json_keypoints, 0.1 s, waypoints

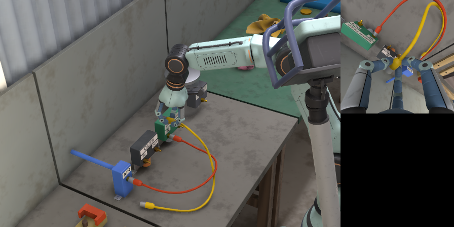R 505 102 244, 17 0 -98, -22 98 -4, 17, tips 0 -18 146, 14 10 145, -11 10 145. Base. Camera -289 1318 1347, 44 -67 -60, -86 -51 -5
{"arm": {"points": [484.1, 101.9, 361.8, 509.2, 83.9, 244.4, 501.0, 120.4, 243.0], "thumb": [0.0, -18.3, 145.9], "index": [13.9, 9.6, 145.2], "middle": [-11.3, 9.6, 145.1]}, "base": [0.0, 0.0, 0.000]}

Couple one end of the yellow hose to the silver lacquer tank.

{"arm": {"points": [481.3, 57.4, 421.0, 506.4, 38.3, 303.3, 496.8, 79.2, 302.1], "thumb": [0.0, 12.2, 127.0], "index": [-19.0, -11.4, 117.3], "middle": [20.9, -11.6, 116.3]}, "base": [0.4, 0.0, -0.001]}
